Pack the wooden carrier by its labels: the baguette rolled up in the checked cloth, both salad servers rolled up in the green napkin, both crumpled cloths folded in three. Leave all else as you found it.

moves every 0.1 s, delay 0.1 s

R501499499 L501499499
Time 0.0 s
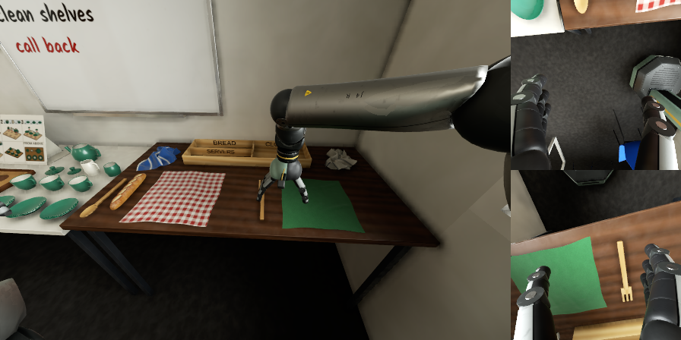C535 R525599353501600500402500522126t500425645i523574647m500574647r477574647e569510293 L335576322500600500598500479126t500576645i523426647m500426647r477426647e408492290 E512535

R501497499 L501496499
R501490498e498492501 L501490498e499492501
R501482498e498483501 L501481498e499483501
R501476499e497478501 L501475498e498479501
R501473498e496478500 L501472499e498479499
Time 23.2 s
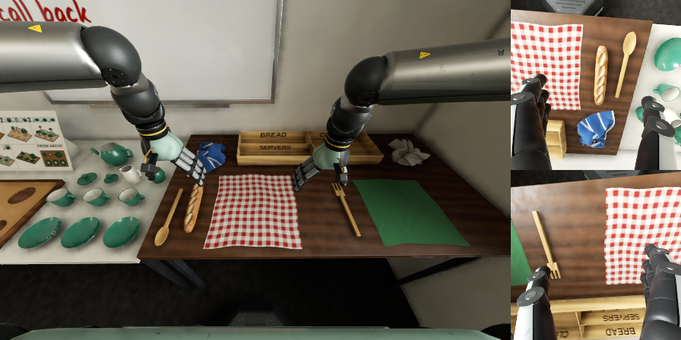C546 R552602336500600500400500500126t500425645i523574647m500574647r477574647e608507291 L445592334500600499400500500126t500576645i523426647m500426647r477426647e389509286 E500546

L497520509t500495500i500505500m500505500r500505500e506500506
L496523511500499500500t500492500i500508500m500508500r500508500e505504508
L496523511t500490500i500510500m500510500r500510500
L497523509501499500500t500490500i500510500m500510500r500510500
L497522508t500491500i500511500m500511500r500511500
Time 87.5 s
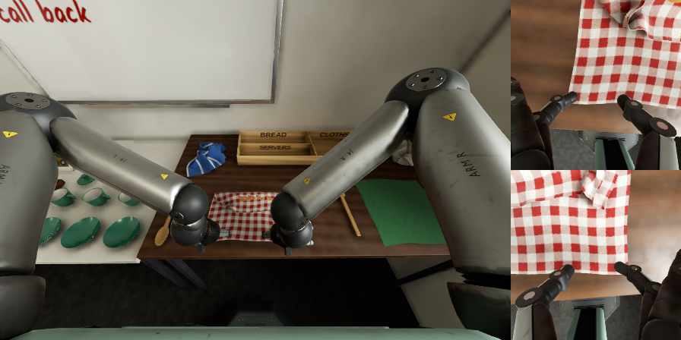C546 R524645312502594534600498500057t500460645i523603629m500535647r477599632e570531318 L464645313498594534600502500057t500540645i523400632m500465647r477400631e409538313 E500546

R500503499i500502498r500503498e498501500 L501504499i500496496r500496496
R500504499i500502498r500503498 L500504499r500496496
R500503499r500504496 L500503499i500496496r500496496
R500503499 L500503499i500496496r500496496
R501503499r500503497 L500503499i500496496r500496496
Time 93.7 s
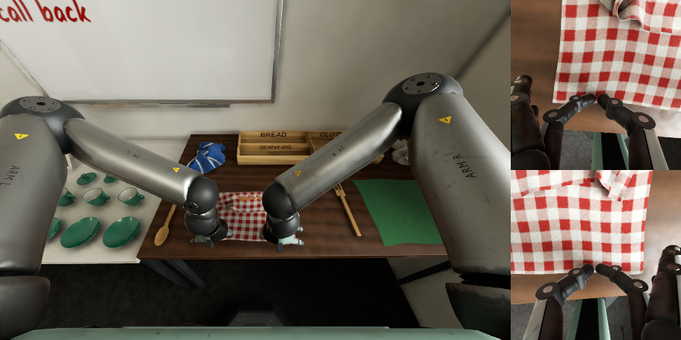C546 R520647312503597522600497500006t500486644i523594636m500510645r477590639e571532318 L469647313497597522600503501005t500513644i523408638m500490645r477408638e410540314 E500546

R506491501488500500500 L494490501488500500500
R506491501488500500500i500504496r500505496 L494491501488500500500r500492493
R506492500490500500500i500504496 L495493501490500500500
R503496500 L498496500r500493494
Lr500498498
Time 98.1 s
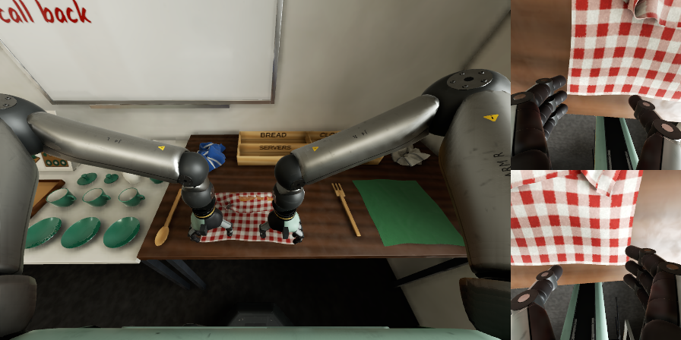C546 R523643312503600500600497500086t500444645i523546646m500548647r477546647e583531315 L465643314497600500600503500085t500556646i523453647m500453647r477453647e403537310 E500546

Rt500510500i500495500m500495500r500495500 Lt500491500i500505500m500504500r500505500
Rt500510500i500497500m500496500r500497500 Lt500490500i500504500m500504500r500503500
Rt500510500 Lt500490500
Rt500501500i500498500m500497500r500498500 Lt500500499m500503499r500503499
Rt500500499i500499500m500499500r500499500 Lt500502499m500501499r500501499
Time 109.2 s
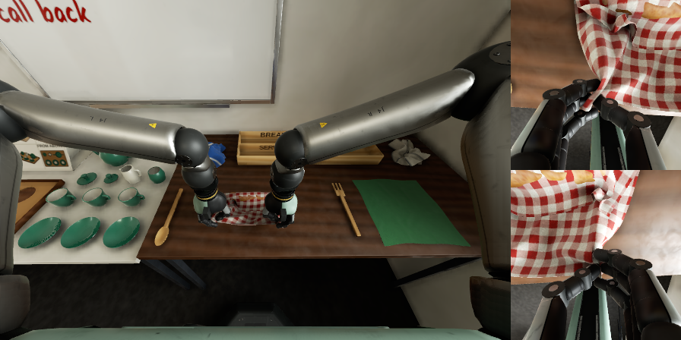C546 R520629321500600504600500500000t500497642i523506644m500513647r477503644e584522312 L470629321500600504600500500000t500504641i523498644m500487647r477498643e403529308 E500546

R502482516505500500500 L502482515505500500500
R502483517505500500500 L501483516505500500500
R502486517505500500500 L501485517505500500500
R502487519 L502487519e506489499
R502488521499500500500 L502488521499500500500e510485499
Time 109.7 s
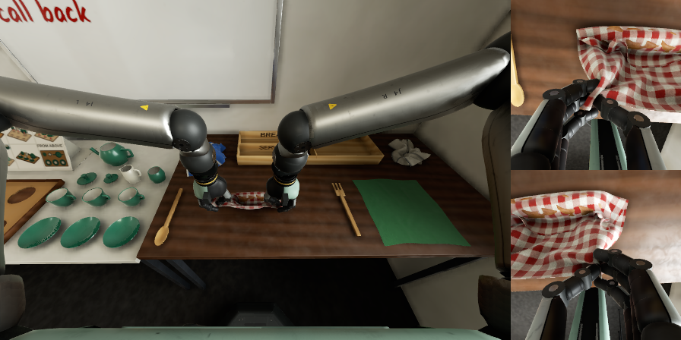C546 R521620330500599513600500501000t500497642i523506644m500513647r477503644e586516309 L471620331500599513600500500000t500504641i523497644m500487647r477498643e403524306 E500546

R502490523497500500500 L502489523497500500500e512487500
R502491525497500500500 L502491525497500500500e512492502
R502492526497500500500 L502492526497500500500e513498505
R501494526496500500500 L502494526496500500500
R502497524496500500500 L501497525496500500500
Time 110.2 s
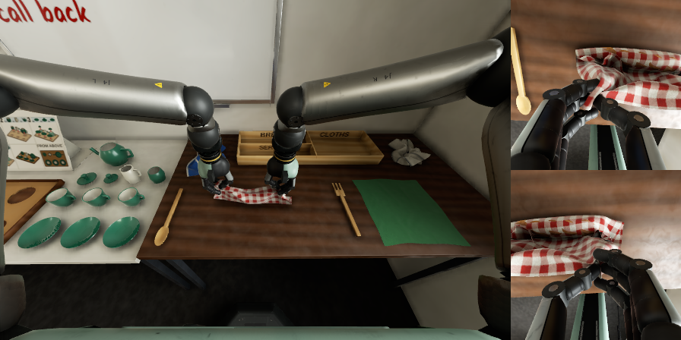C546 R522615344500600507600500500000t500497642i523506644m500513647r477503644e584515308 L472615344500600507600500500000t500504641i523497644m500487647r477498643e409518306 E500546

R502499524496500500500 L501500525496500500500
R502502524495500500500 L502502524495500500500
R502504524495500500500 L502504523495500500500
R502506523495500500500 L502506522496500500500
R501507521495500501500 L502507521496500500500
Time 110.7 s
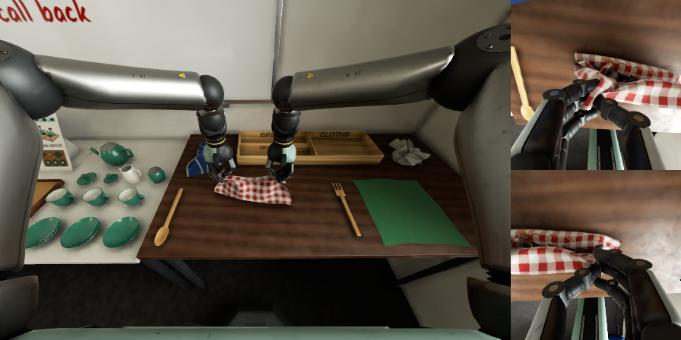C546 R523616357500600498600500500000t500497642i523506644m500513647r477503644e577518312 L473617358500600498600500500000t500504641i523498644m500487647r477498643e418521311 E500546

R501508519496500500500 L501508519495500500500
R502510517497500500500 L501510517496500500500
R501512516497500500500 L501512516497500500500
R501514515497500500500 L501514515497500500500
R500515513497500500500 L500516513497500501500
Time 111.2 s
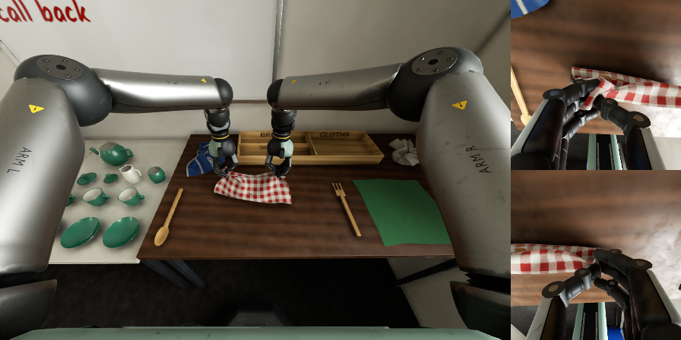C546 R524622367500599489600500500000t500497642i523506644m500513647r477503644e566524315 L473622368500599489600500500000t500504641i523498644m500487647r477498643e430526316 E500546

R501517510496500500500 L500517510496500500500
R501516507497500500500 L500516507497500500500
R500516504498500500500 L500516505498500500500
R500516502498500500500 L500516503498500500500
R500515502498500500500 L500515501498500500500
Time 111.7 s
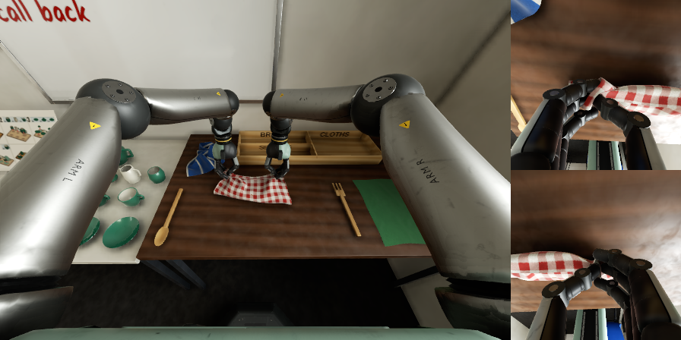C546 R524632372500599483600500500000t500497642i523506644m500513647r477503644e556533318 L474632373500599483600500500000t500504641i523498644m500487647r477498643e441535319 E500546

R500516501498500500500 L500516500498500500500
R500517501498500500500 L500516500498500500500
R501512500 L500513499
R500505498
R500500498500500500500
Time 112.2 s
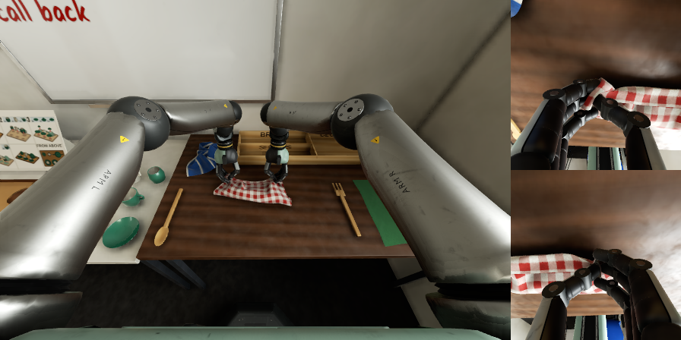C546 R524639373500598480600500500000t500497642i523506644m500513647r477503644e550541319 L474640373500598479600500500000t500504641i523498644m500487647r477498643e448542320 E500546

L500498498500500500500
hold
hold
hold
hold
R501499497
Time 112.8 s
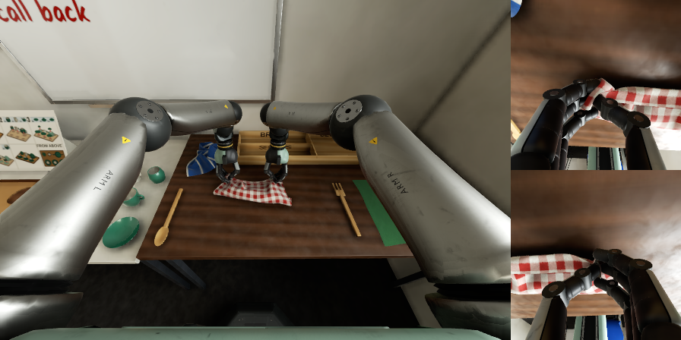C546 R524640373500598479600500500000t500497642i523506644m500513647r477503644e550542319 L474640374500598479600500500000t500504641i523498644m500487647r477498643e448543320 E500546

R501498496 L499498497
hold
hold
L500499497
hold
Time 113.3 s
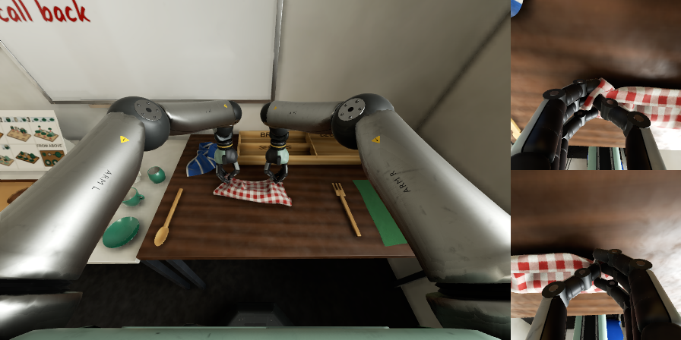C546 R524639373500598479600500500000t500497642i523506644m500513647r477503644e551541319 L473639374500598479600500500000t500504641i523498644m500487647r477498643e448543320 E500546

hold
hold
R501504498499500500500 L499504499499500500500
R501509499 L499508499
R501510499499500500500 L499509499499500500500
R502509499499500500500 L498507499498500500500
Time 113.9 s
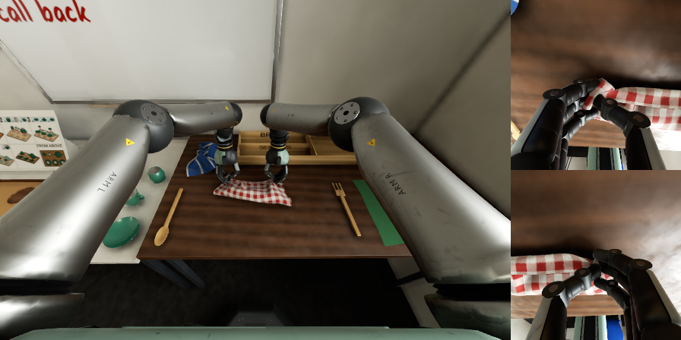C546 R524641373500598478600500500000t500497642i523506644m500513647r477503644e549543319 L473641374500598478600500500000t500504641i523498644m500487647r477498643e449544320 E500546

R502507499499500500500 L498505499
R502505499498500500500t500508496 L499504499499500500500
R502502499t500501499i500502501m500494498r500505501 L498503498t500499499i500495501m500506498r500495502
R502501499t500488502i500511502m500503499r500514502 L498501498t500511502i500486502m500497499r500486503
R503501498t500479503i500516502m500509500r500519503 L497500499t500520504i500481503m500490500r500480503
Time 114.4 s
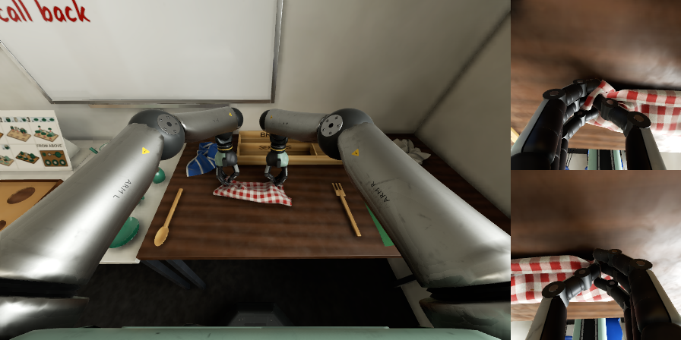C546 R525645374500597475600500500000t500497642i523506644m500513647r477503644e545548319 L473644374500597476600500500000t500504642i523497644m500487647r477498644e453549320 E500546

R503501498t500478503i500515502m500511500r500516502 L497500499t500521503i500483502m500488500r500483502
R502501499t500485502r500510501 L498500498t500515502m500491501
R502501500m500504500 L498500499m500496500
R502500500t500498500 L498500499t500503500
R502499500501500500500t500498500i500502500m500501500r500502500e494510500 L498499500m500499500r500499500
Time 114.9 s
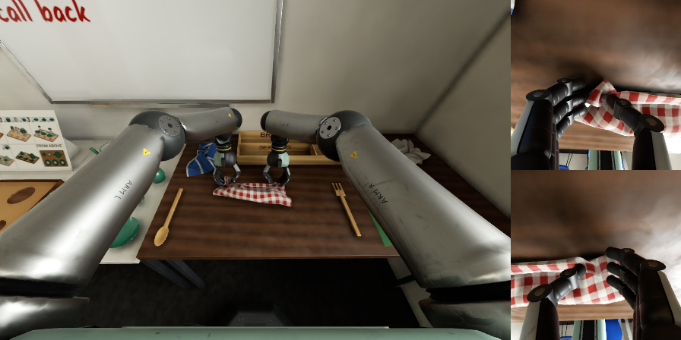C546 R526646375500597476600500500030t500476645i523522647m500523646r477522646e545549319 L471645375500597476600500500029t500524645i523477647m500477647r477477647e454549320 E500546

R503499503504500500500t500495500i500505500m500504500r500505500 L497499502503500501500t500504500i500496500m500496500r500496500
R503499507507500500500t500494500i500506500m500506500r500506500 L498499506507500501500t500506500i500494500m500494500r500494500
R503498512508500500500 L497498510509500500500
R502497513509500500500 L498497512509500500500
R502497511509500500500 L497498510509500500500
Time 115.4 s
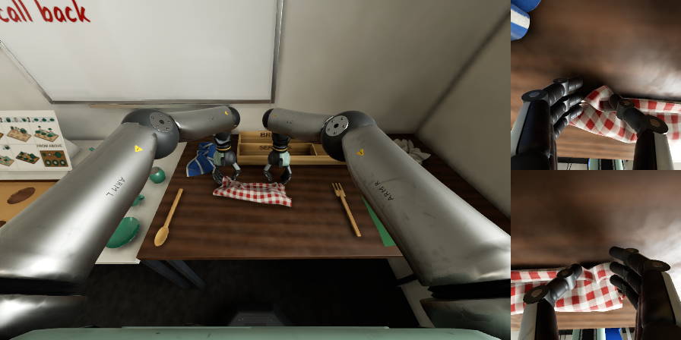C546 R527646379500599483600500501039t500471645i523528647m500528646r477528647e548549320 L470645379500599484600500500039t500529645i523472647m500472647r477473647e449548320 E500546

R504497508508501500500t500498500i500502500m500501500r500501500e515500503 L498497507508500500500m500499500r500499500
R504495503507502501500t500495500i500505500m500504500r500505500e516499501 L497494503507498500500t500504500i500496500m500496500r500496500
R504490499505502500500t500492500i500508500m500508500r500508500e517494501 L497490499505497500500t500508500i500492500m500492500r500492500e483494500
R506484497504503500500t500492500i500508500m500508500r500508500 L496485497504497500500t500509500i500492500m500491500r500491500
R506481496503503500500r500506500 L494482496503498500500i500494500
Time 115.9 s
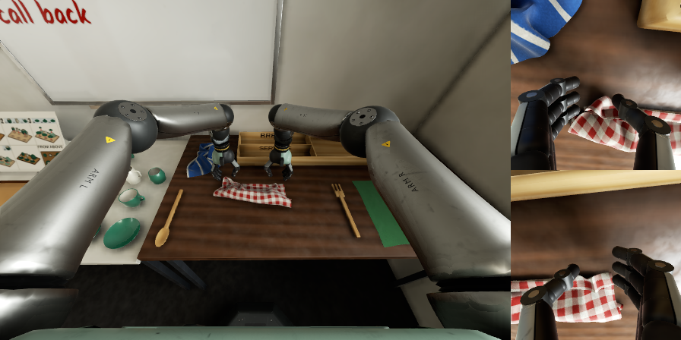C546 R529644383500600498600500498051t500465645i523534647m500534646r477534647e560544320 L469643383500600498600500503050t500534645i523467647m500467647r477467647e437543320 E500546

R508474498503503500500 L493474498503498500500t500504500m500497500
R508471496503503500500 L493473496503497500500
R510468496504503500500 L493469496504497500500
R509468495503502500500 L493470495503497500500
R506479496 L495480496502498500500
